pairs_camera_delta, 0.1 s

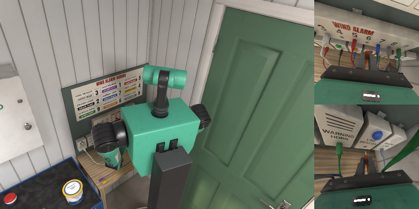R -152 175 1834, -17 3 98, 64 -76 13, 12. L -270 114 1640, -48 25 84, 74 -40 54, 12. Base. Camera 1342, 9 -80 -59

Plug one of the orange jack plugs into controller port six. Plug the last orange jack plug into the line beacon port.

R: position x=-4 y=-4 z=+1 grip=-12 | L: position x=-5 y=-2 z=+1 grip=-12 | base forward=+0 left=+0 turn_left=+0.0
